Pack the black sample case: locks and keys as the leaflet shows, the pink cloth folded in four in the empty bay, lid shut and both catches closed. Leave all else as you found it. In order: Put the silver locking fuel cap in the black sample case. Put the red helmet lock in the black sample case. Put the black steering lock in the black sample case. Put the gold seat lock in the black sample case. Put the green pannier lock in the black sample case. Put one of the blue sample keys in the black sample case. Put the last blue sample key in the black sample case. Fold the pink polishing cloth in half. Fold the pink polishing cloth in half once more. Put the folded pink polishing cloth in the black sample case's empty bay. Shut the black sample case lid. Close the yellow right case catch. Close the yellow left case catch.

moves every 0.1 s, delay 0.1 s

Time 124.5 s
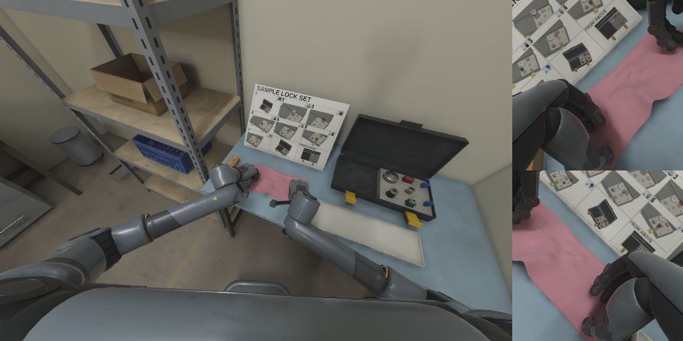C552 R537657336502599513522486596029t516524623i526570625m506570624r487540567e594614241 L496656354508599512442514420029t516475623i526430625m506430624r485430621e408606272

R501502501 L500503502
R502502503 L501503504
R503502504500501500500 L501503506
R503502505 L502504508500501500500
R504502506500501500500 L502504509
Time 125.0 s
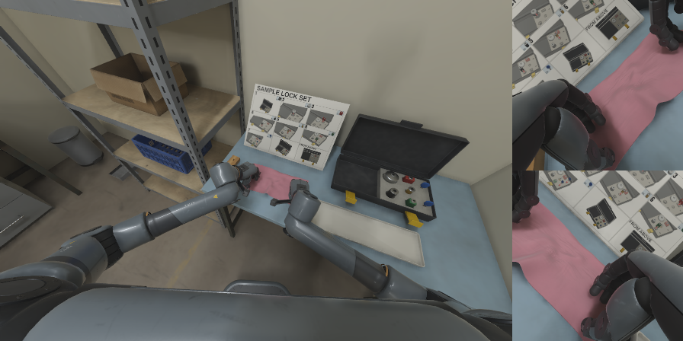C552 R538657337502599513523487596030t517523623i526570625m506570624r487540567e594614241 L497656356508599511441514421032t517478624i526430625m506430624r485430621e409605274

R504502507500501499500 L502504509500501500500
R504502507500501499500 L502504509500501500500t500499500
R504502506500501500500 L502504509500501500500
R504502506500501500500 L502504508500501500500
R504502505500501500500t500500501 L502504508500501500500t500498500
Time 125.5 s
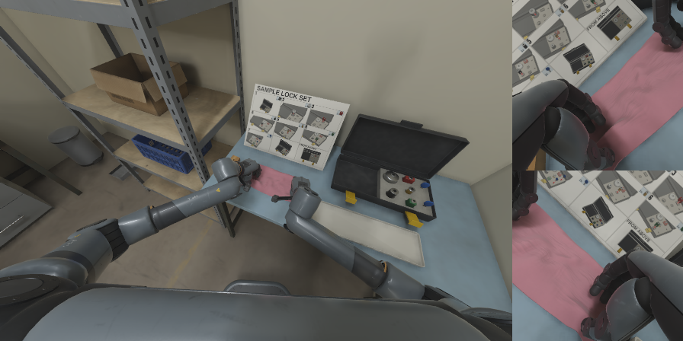C552 R540657340503599513525487596031t517523623i526570625m506570624r487540567e594614243 L498656360508599511440514421032t517478624i526430625m506430624r485430621e411604277

R503502505500501500500 L501504507
Lt499498500
hold
Rt499501500 L500503501
hold
Rt499499499i500502500m500502500 Lt500502499i500498500m500498500r500498500
R502498502t500498499 L501498502
R502492504m500502500 L502491504t500503500
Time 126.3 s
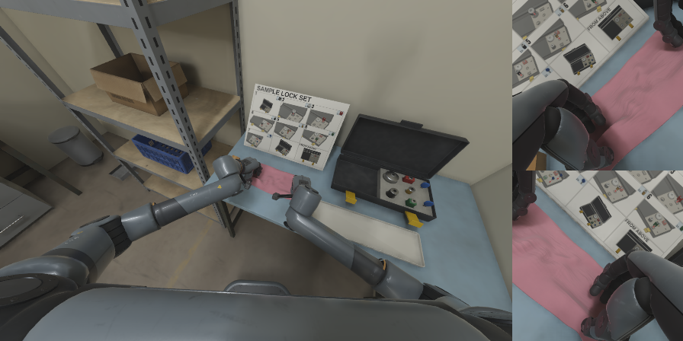C552 R541656341503599513526487596032t516523623i526571625m506571624r487540567e593614243 L498656361508599511439514422032t517477623i526428625m506429624r485428621e412604278

R502484507500499500500 L503482509e498490511
R500480508500497500500 L501476513
R496483507499492499500 L494474522499499501500
R492488506499488499500 L486474532498498501500t500499500
R490492506499485500500e512489510 L484477535498497501500
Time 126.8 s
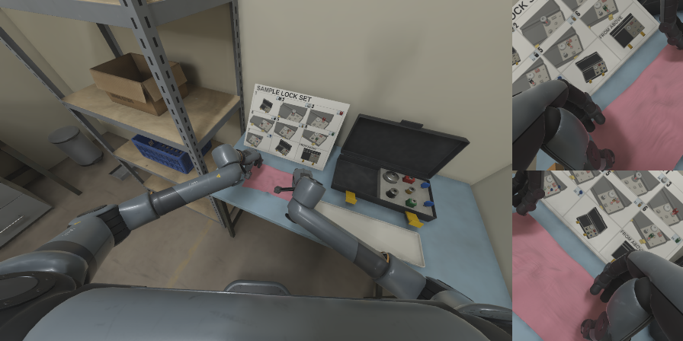C552 R540649344503599512518487598034t517521623i526572625m506572624r487540567e596611247 L497645369508599510440513421035t517479624i526428625m506428624r485428621e411596287

R490493505498483500500 L484480533498497501500
R489492505498482499500 L487484526498498501500
R489492505498482499500 L490487518499499501500
R489495505498482500500 L494493510500499501500
R490497505499482500500
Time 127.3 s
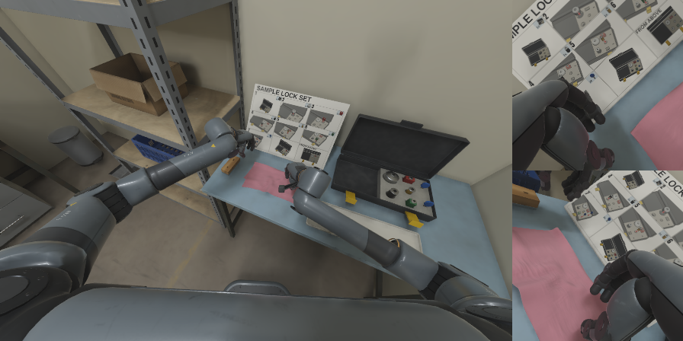C552 R534645347500600510485491598034t517521623i526572625m506572624r487540567e601605254 L490636383505600507443509419034t517478623i526428625m506428624r485428621e413589293

R491500506499482500500
R492502507498483500500
R492503508498483500500
R492504508498482499500
R491504507498482499500
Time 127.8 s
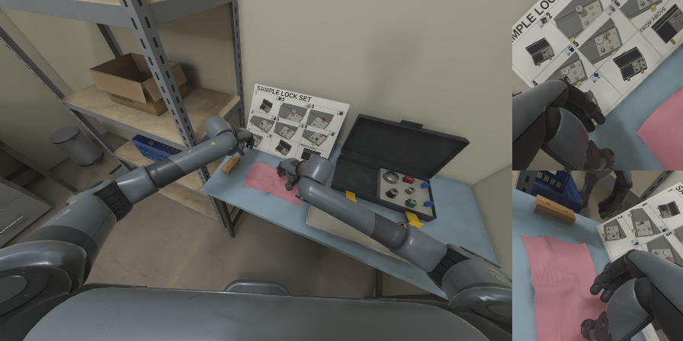C552 R528646351499600506450494586034t517521623i526572625m506572624r487540567e604598262 L490636384505600507443509418034t517478623i526428625m506428624r485428621e413589293

R492503507498483500500
R492503507499483500500
R492503507499482500500
R492503507498482500500
R492502507498483499500
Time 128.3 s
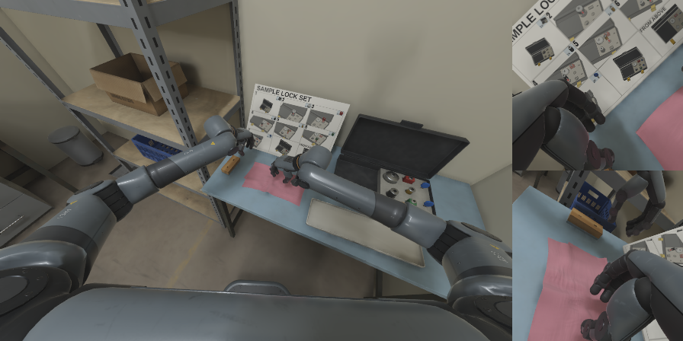C552 R524648354498600502424497565034t517521623i526572625m506572624r487540567e604590273 L490636384505600507443509418034t517478623i526428625m506428624r485428621e413589293

R492502507499485499500
R493502505499487500500
R495501503499490500500
R497501503499493500500
hold
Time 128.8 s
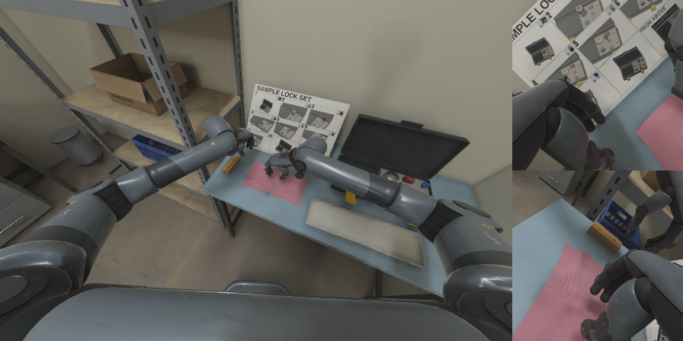C552 R520649357498600500411499546034t517521623i526572625m506572624r487540567e601587280 L490636384505600507443509418034t517478623i526428625m506428624r485428621e413589293

R499500500500499500500
hold
R500500499
hold
hold
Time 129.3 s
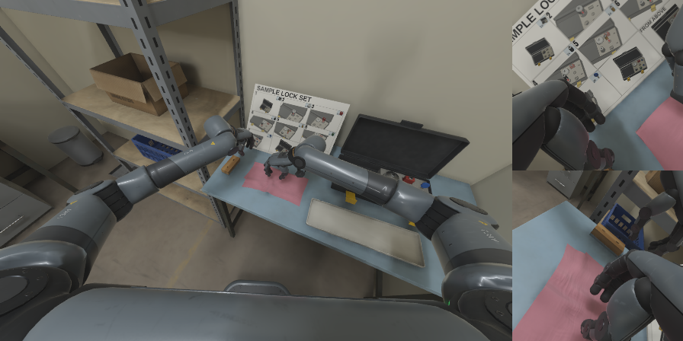C552 R520649357498600500411499546034t517521623i526572625m506572624r487540567e600587280 L490636384505600507443509418034t517478623i526428625m506428624r485428621e413589293

R501500500
hold
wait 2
R500509499500499500500t500498500i500502500m500503500
R501518498500498500500e497502501
R500518498500498500500i500502500m500502500
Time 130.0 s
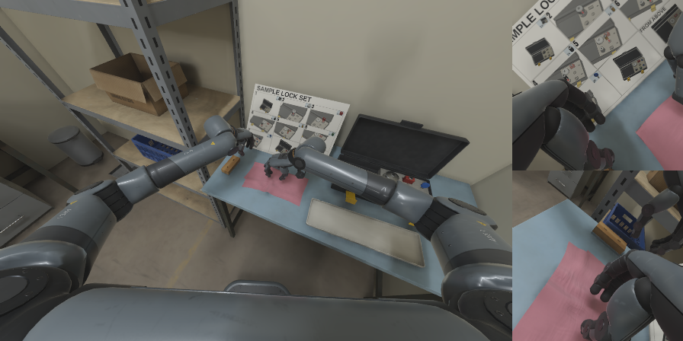C552 R521654357499600500410499544038t517520623i526574625m506574624r487540567e600587280 L490636384505600507443509418034t517478623i526428625m506428624r485428621e413590293

R501514500
R500512499
R500508500
R500505500
R500505500
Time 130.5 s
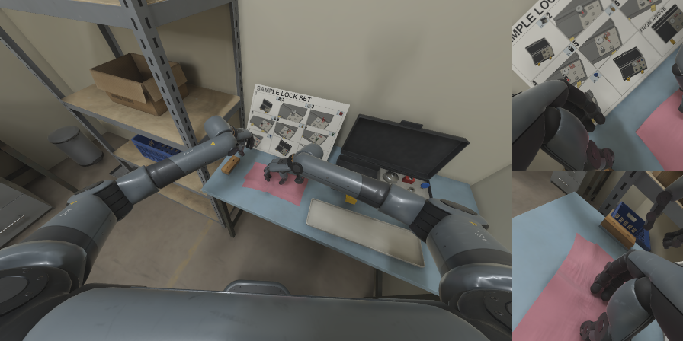C552 R521658357499600500410499544039t517519623i526574625m506574624r487540567e598589281 L490636384505600507443509418034t517478623i526428625m506428624r485428621e413590294

hold
hold
Rt500503500i500498500m500498500
Rt500505500i500496500m500496500
Ri500495500m500496500
Ri500495500m500496500 L500500501
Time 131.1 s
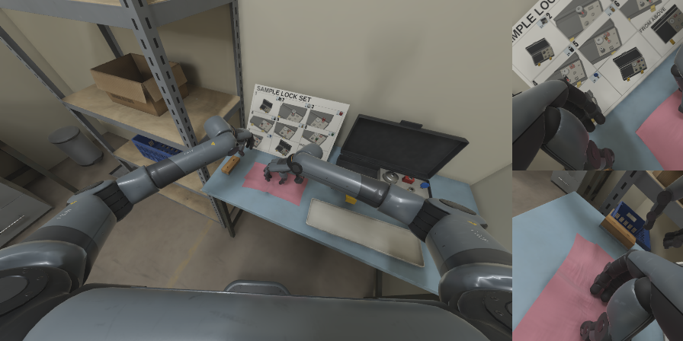C552 R520658357499600500410499544034t516520623i526571625m506571624r487540567e598589281 L490636384505600507443509418034t517478623i526428625m506428624r485428621e413590294

Rt501504500i500495500m500496500
Ri500495500m500496500
Rt501504500i500495500m500496500
Ri500495500m500496500
Rt500505500i500495500m500496500
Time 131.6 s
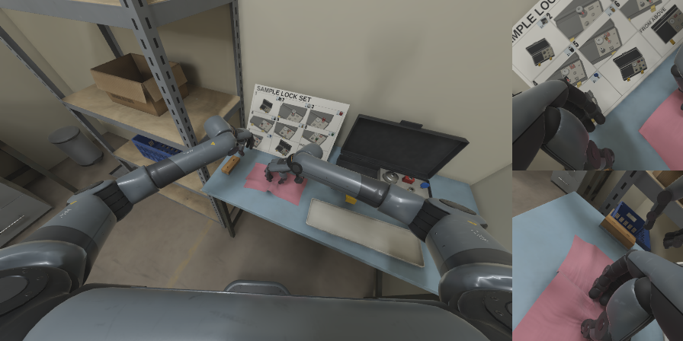C552 R520658357499600500410499544026t516522623i525564625m506565624r487540567e598589281 L490636384505600507443509418034t517478623i526428625m506428624r485428621e413589294

Ri499495500m500496500
Rt500505500i499494500m500496500
Rt501505500i499494500m500496500
Rt501506500i499494499m500495500
Rt501506500i499493499m500495500
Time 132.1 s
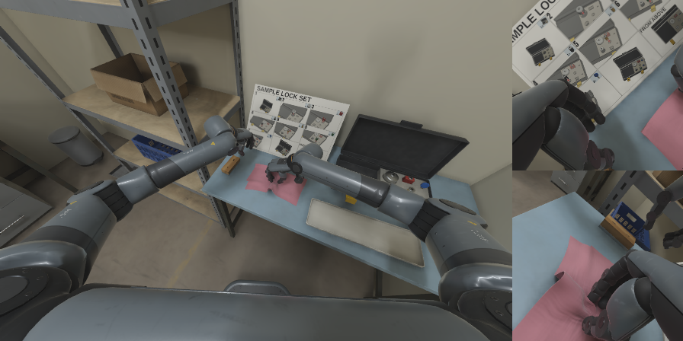C552 R520658357499600500410499543014t516527624i524556625m506558624r487540567e598589281 L490636384505600507443509418034t517478623i526428625m506428624r485428621e413589294

Rt501506500i499494500m500495500
Rt500506500i500495500m500495500
Rt500506500i499494499m500495500
Rt500502500m500495500
Rm500495500
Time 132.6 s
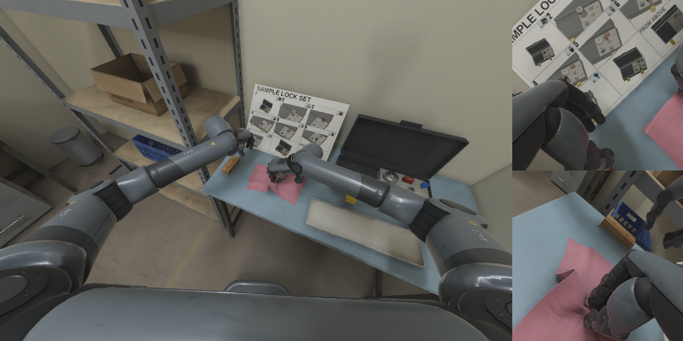C552 R520658357499600500410499544004t516531624i524549625m506552625r487540567e598589281 L490636384505600507443509418034t517478623i526428625m506428624r485428621e413590294

Rt501509498m500498499
Rt502522494i499491497m500493496r500500498
Rt504533487i499486493m500488492r500500497
Rt505535485i499483492m500486491
Rr500500497
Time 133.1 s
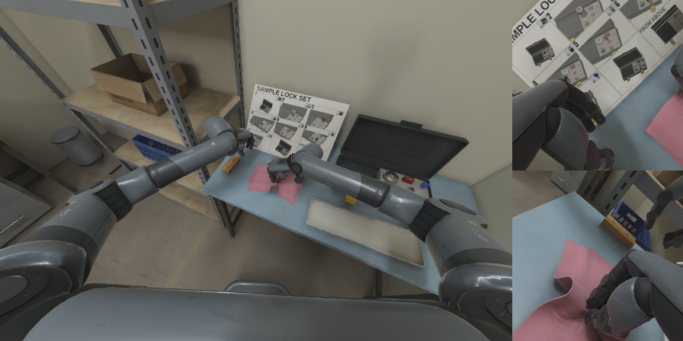C552 R520658357499600501410499544000t516534624i524550625m506550624r487540564e598589281 L490636384505600507443509418034t517478623i526428625m506428624r485428621e413589294

Rr500500497
Rt505533485m500486492r500500497
Ri498481491r500500497
Rr500500497
Rt505534485
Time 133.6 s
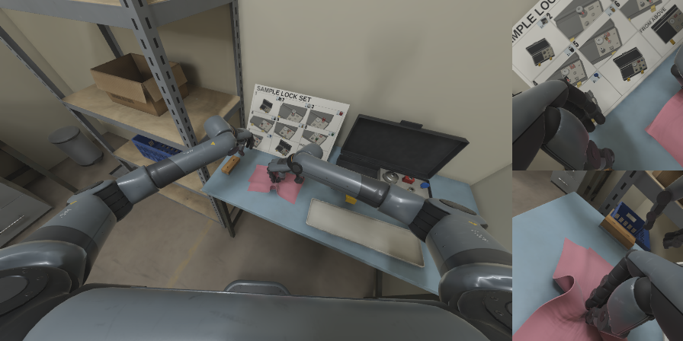C552 R520658357499600500410498544000t516534624i524550625m506549624r487540560e598589281 L490636384505600507443509418034t517478623i526428625m506428624r485428621e413589294

Rr500501498
Rm500485491
Rr500501499
Rr500501499
Rr500501499
Rr500501499
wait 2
R501501499
R501496499
R501487500
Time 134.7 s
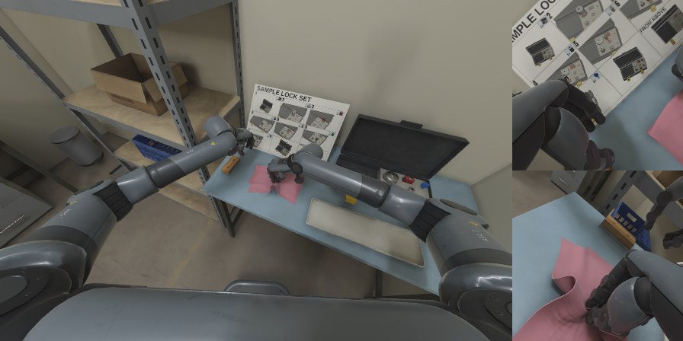C552 R521656356499600500410499544000t515535624i524549625m506549624r486543556e599589280 L490636383505600507443509418034t517478623i526428625m506428624r485428621e413589293

R500477500t506534484
R500469500
R500464500
R500461500
R499461500
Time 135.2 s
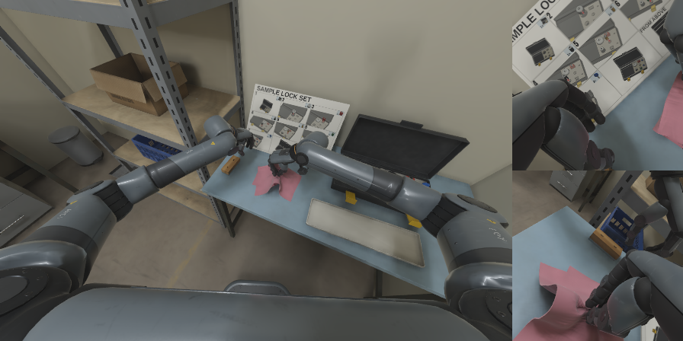C552 R521638356499600500410499544000t515535624i524549625m506549624r486543556e603583281 L490636384505600507443509418034t517478623i526428625m506428624r485428621e413589293

R500462500
R500464500
R500469500
R499476500
R500487500
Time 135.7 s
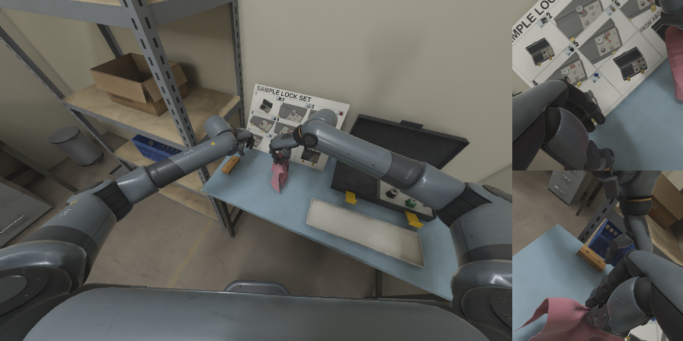C552 R521622356499600500410499543000t515535624i524549625m506549624r486543556e605576283 L490636384505600507443509418034t517478623i526428625m506428624r485428621e413589293

hold
hold
hold
hold
hold
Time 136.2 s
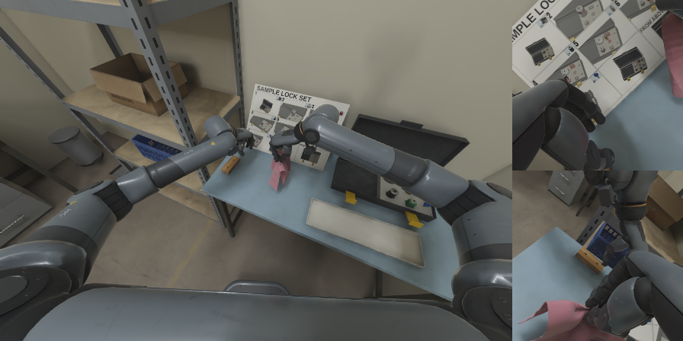C552 R521622356499600500410499543000t515535624i524549625m506549624r486543556e605576283 L490636384505600507443509418034t517478623i526428625m506428624r485428621e413589293

hold
hold
hold
hold
hold
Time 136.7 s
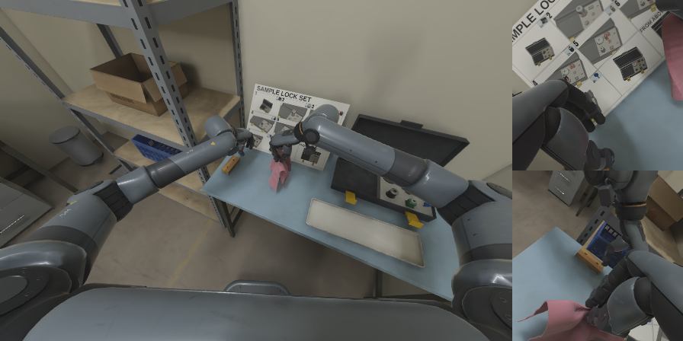C552 R521622357499600500410499543000t515535624i524549625m506549624r486543556e605576283 L490636384505600507443509418034t517478623i526428625m506428624r485428621e413589293

hold
hold
hold
hold
hold
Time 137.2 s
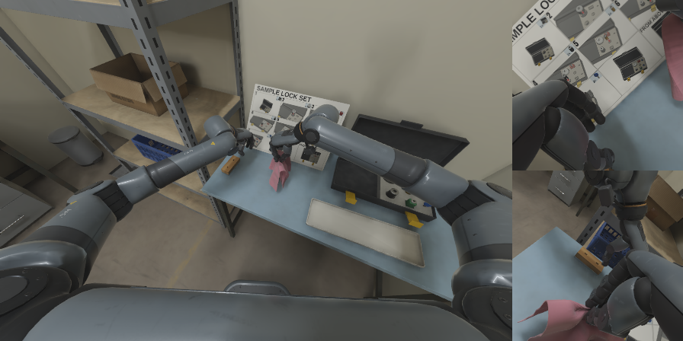C552 R521622356499600500410499543000t515535624i524549625m506549624r486543556e605576283 L490636384505600507443509418034t517478623i526428625m506428624r485428621e413589293

hold
hold
hold
hold
hold
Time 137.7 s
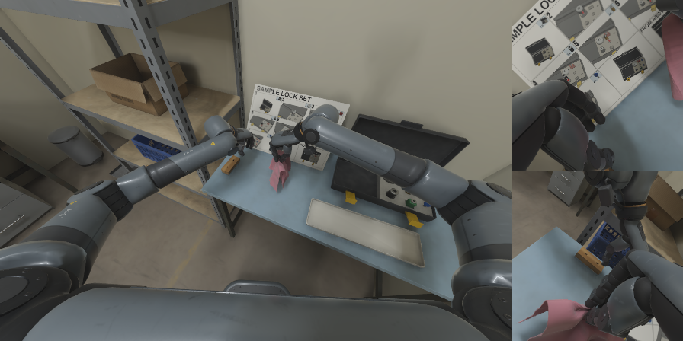C552 R521622357499600500410499543000t515535624i524549625m506549624r486543556e605576283 L490636384505600507443509418034t517478623i526428625m506428624r485428621e413589293

hold
hold
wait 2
R507499502
R515498503
R523498505
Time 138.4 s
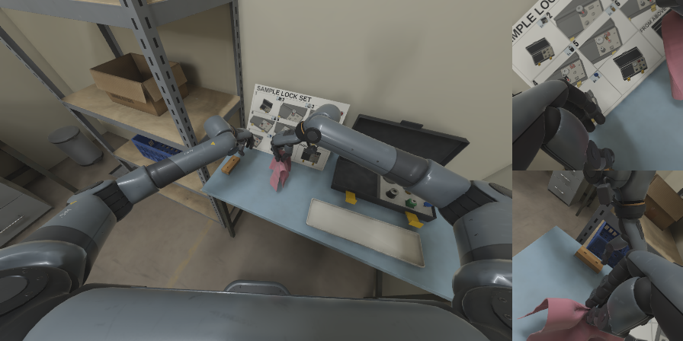C552 R525621357498600500410499543000t515535624i524549625m506549624r486543556e607575282 L490636384505600507443509418034t517478623i526428625m506428624r485428621e413589293

R528498506
R533496507499499500500
R537496508499499499500e511488492
R538496508
R538496508
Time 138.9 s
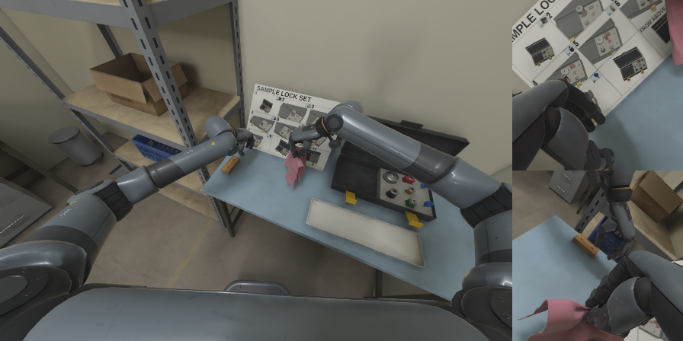C552 R542620361499600500410499543000t515535624i524549625m506549624r486543556e612570277 L490636384505600507443509418034t517478623i526428625m506428624r485428621e413589293

R537498508
R538500509
R538503508
R537506508
R537508508
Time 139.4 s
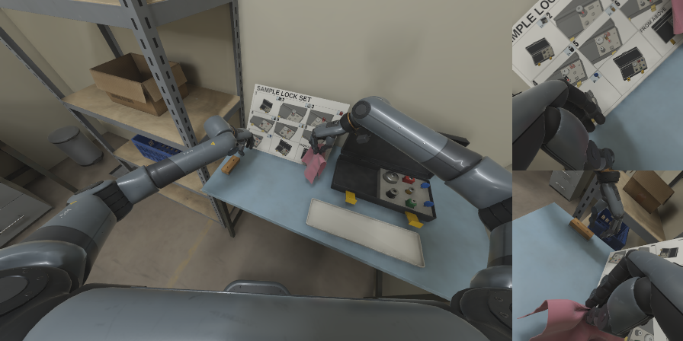C552 R563620366499600499410499543000t515535624i524549625m506549624r486543556e615569274 L490636384505600507443509418034t517478623i526428625m506428624r485428621e413589293

R537509507
R537509506
R537510504
R536512501
R536513498e502499498
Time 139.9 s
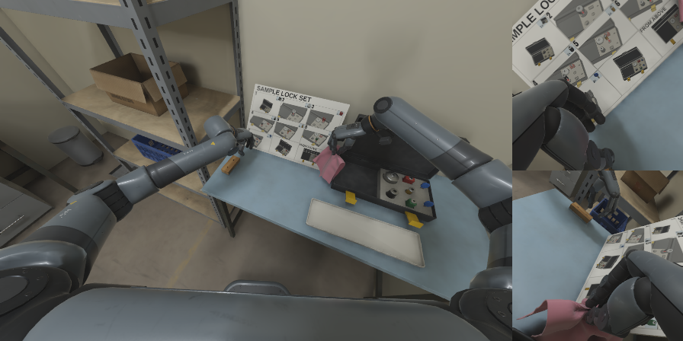C552 R583626369499600499410499543000t515535624i524549625m506549624r486543556e615570274 L490636384505600507443509418034t517478623i526428625m506428624r485428621e413589293

R536514495
R535514493
R533516490
R532518487500499499500
R532518486
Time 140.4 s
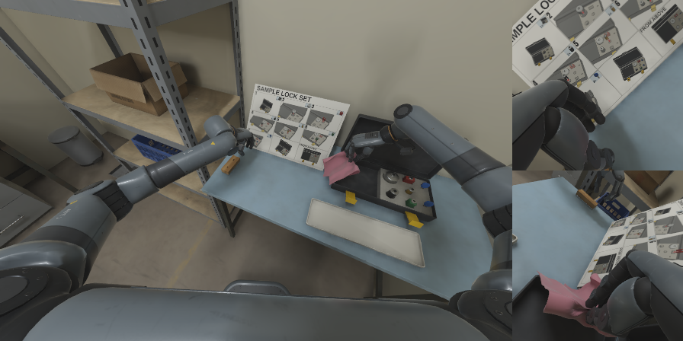C552 R604636363500600500409500542000t515535624i524549625m506549624r486543556e616571271 L490636384505600507443509418034t517478623i526428625m506428624r485428621e413589293

R531518486
R531519486
R530520485
R526520487
R522519489
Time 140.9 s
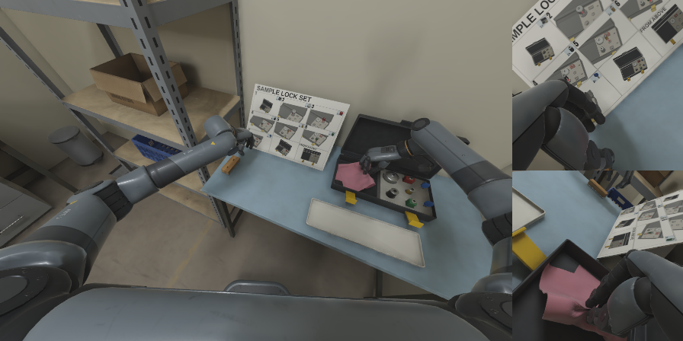C552 R620646356499600500409500542000t515535624i524549625m506549624r486543556e616574269 L490636384505600507443509418034t517478623i526428625m506428624r485428621e413589293

R517517492
R512514494t506533485m500486492
R508509497t504524490i499491496m500494495r500499502
R504505499t502504497i501507500m500509499r500499505
R501502500t501490500i502519500m500520501r500497507
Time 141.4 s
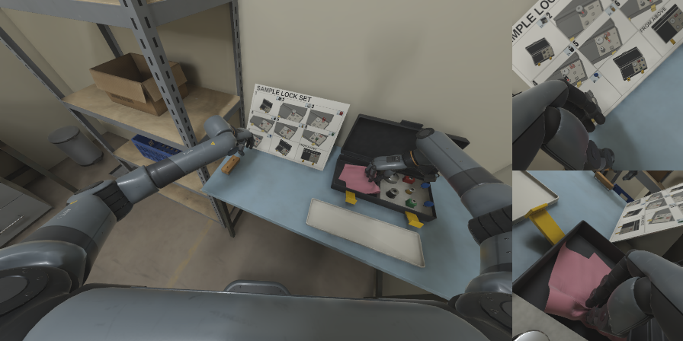C552 R625652354500600500409500542000t516536623i524552625m506552623r487542559e614577271 L490636384505600507443509418034t517478623i526428625m506428624r485428621e413589293

Rt501487501i502519500m500520502r500498507
Rt500486501m500514501r500499505
Rt500494500m500505500r500500503
Ri500501500m500501500
Rm500499500
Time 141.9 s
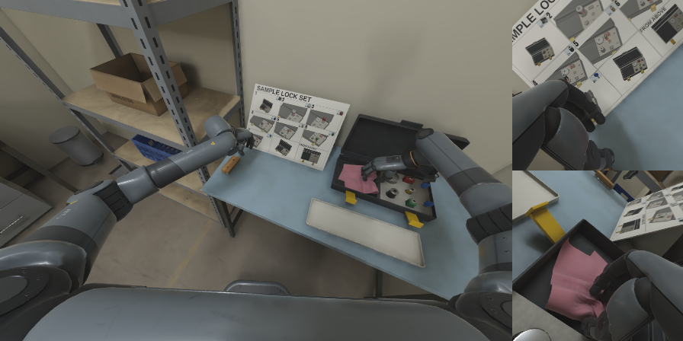C552 R625652354500600500409500542031t516523623i526570625m506571625r487540566e614577271 L490636384505600507443509418034t517478623i526428625m506428624r485428621e413589293

hold
R499499499
Rt500501500
hold
hold
R500494500
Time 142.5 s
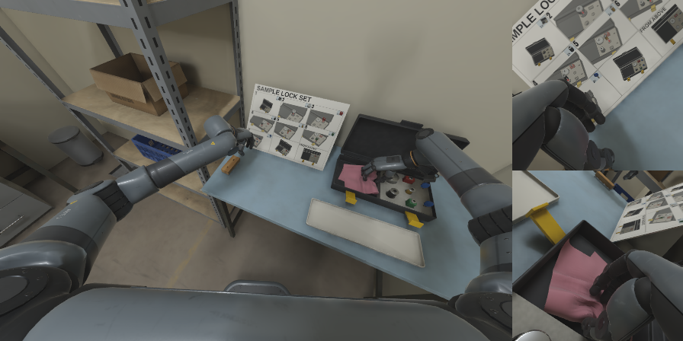C552 R624652354500600500409500542030t517524623i526570625m506570624r487540566e614577271 L490636384505600507443509418034t517478623i526428625m506428624r485428621e413589293

R500487500e506491496
R500479500500501501500
R499475500501503501500t500502500i500496499m500497500
R495481502501507500500t500504500i500495499m500495500
R492489503501512500500i500496500
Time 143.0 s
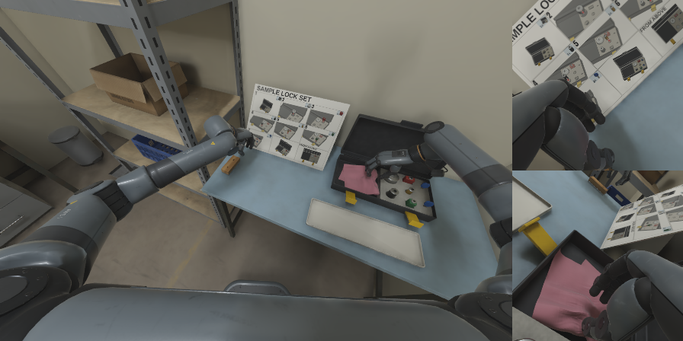C552 R624642354500600501412499547025t517525623i525567624m506568624r487540566e619572265 L490636384505600507443509418034t517478623i526428625m506428624r485428621e413589293

R490496504502516501500i500499500m500499500
R489500504503518502500t501512497i500494499m500495498r500501498
R488502504503519502500t500501500i500499500m500499500r500501500
R488502504503519501500t501509498i500495499m500495499r500500499
R488502504503518500500t500495502i500502501m500502501r500500502e507489486
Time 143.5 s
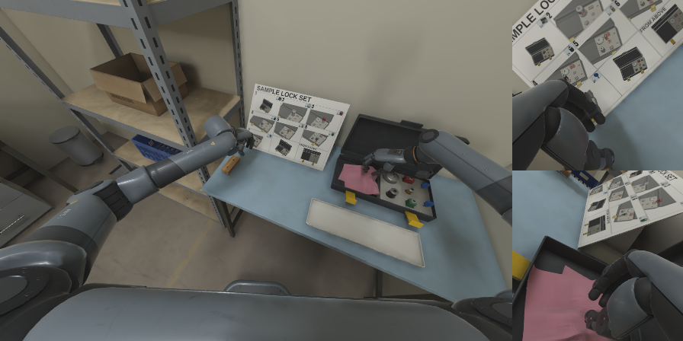C552 R618642357498600505432495573014t517533622i525563624m506563624r487541566e623569255 L490636384505600507443509418034t517478623i526428625m506428624r485428621e413589293

R488502504503519501500e506488488
R489502504502519501500r500500501e505488491
R489503503502519501500
R489502505503519501500i500501500
R488502504503519501500
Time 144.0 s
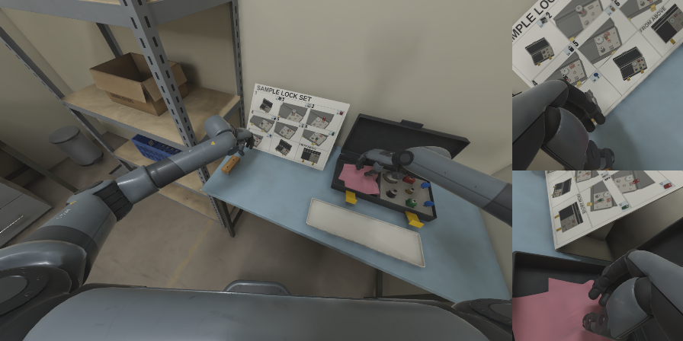C552 R611643359500600510466491593020t517529624i525565625m506565624r487540567e626563250 L490636384505600507443509418034t517478623i526428625m506428624r485428621e413589293

R486502504503519501500
R486502504503519501500
R487502505503519501500
R489502505503519501500
R489502505503519501500
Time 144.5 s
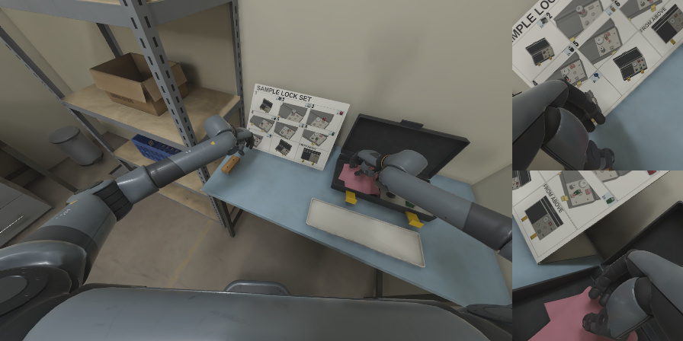C552 R604644361502599513497487599020t517528624i525565625m506565624r487540567e623575246 L490636384505600507443509418034t517478623i526428625m506428624r485428621e413589293

R489502505503519501500
R489501505503520501500
R488503504503519500500
R489507504503515500500
R492513503502512500500
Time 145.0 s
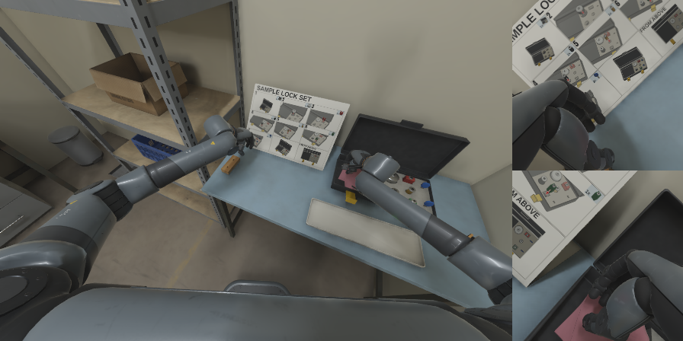C552 R598647364506598517533482593020t517528624i525565625m506565624r487540567e615592246 L490636384505600507443509418034t517478623i526428625m506428624r485428621e413589293

R496520502501507500500
R499524501500503500500
R500520500
R500513500
R500508499
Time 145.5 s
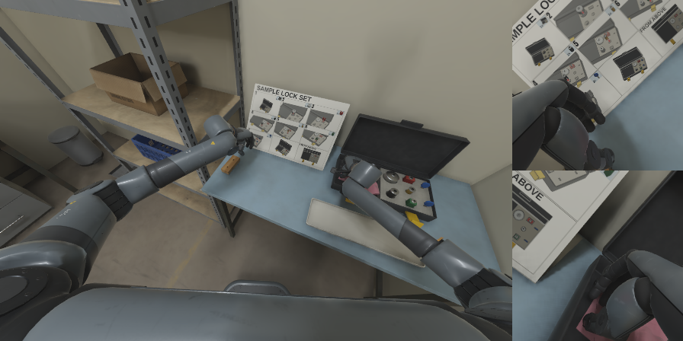C552 R598655365507598518537481591019t517529624i525565625m506565624r487540567e610598248 L490636384505600507443509418034t517478623i526428625m506428624r485428621e413589294

Rt500499500
R501507500
Rt501497500
hold
R501504499t501497501
R501502498t501496501
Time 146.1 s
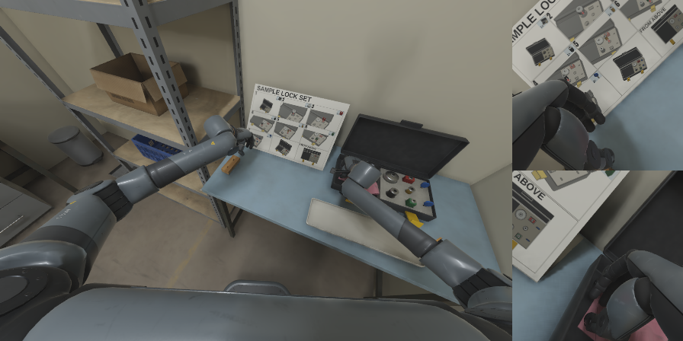C552 R597655365507598517537481591018t517531623i525565625m506565624r487540567e610598248 L490636384505600507443509418034t517478623i526428625m506428624r485428621e413589294

R500502496
R499502493t500495501
R498502490t500495502
R498502488t500495502
R498502489t500495502
